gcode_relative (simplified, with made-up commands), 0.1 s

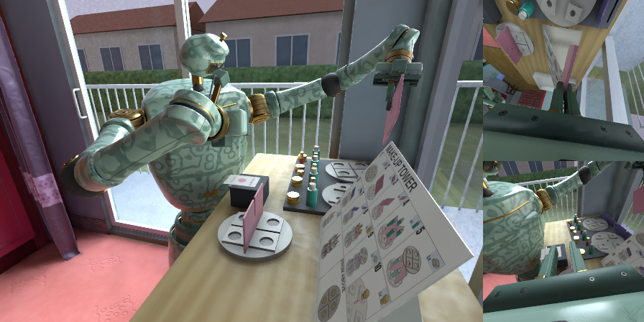R 469 -27 318, -58 75 -32, 76 64 12, 23. L 574 389 340, 35 -52 -78, 81 59 -3, 4. Base. Camera 989 -305 469, -82 44 -37, 49 87 -4

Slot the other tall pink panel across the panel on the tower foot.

T1 G91 G1 X11.4 Y10.0 Z-0.2 A2.8 B3.0 C-0.8 S23.3
T2 G91 G1 X-5.3 Y-22.5 Z3.2 A-2.7 B-2.0 C-0.5 S0.0
